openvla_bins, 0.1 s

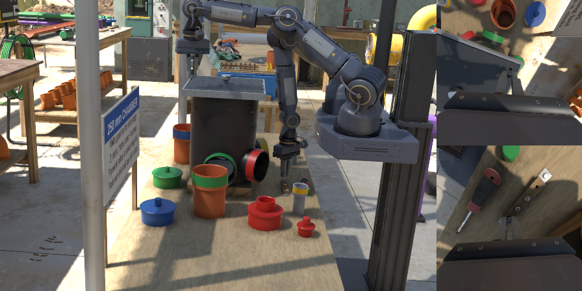R 264 110 2058, -4 95 30, -75 17 -64, 9. L -92 -247 1802, -4 95 30, -98 3 -22, 9. Base. Camera 1420, 4 -95 -30

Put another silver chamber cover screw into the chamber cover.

128 113 128 126 126 127 0 128 128 128 128 128 128 0 128 128 128
